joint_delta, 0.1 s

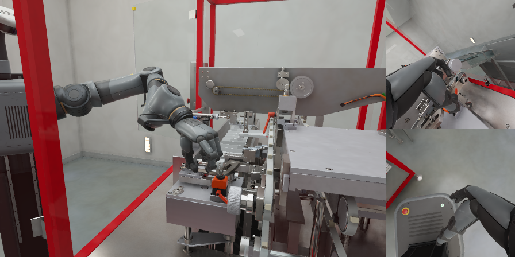R joints -31 6 -14 69 31 -33 25, 129 -178 481, -32 65 -69, 65 -38 -66, 96, tips 17 -13 122, 29 106 124, 6 107 125, -18 107 121. L joints 34 106 -45 115 45 -39 68, 613 459 1126, 29 14 -95, -93 -20 -31, 29, tips 17 -13 111, 26 -74 109, 6 -44 75, -13 -40 67. Torso joints 702. Camera 1084 181 1356, -86 45 -23, 46 89 1

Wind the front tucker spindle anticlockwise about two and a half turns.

R500500500500499500500500 L534508501460697534275490t500492497i499504500m500500501r500500500
